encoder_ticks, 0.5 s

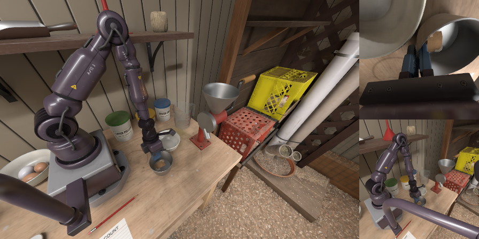R joints -6 42 -18 141 -29 -3 21, 233 -81 46, 0 -18 -98, 3 -98 18, 7. Camera 122 -412 537, 47 62 -63, 80 -60 0
1975,2529,1843,3648,1713,2009,2283,7

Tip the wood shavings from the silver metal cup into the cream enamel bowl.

2359,2298,2187,3657,1825,2248,2063,0
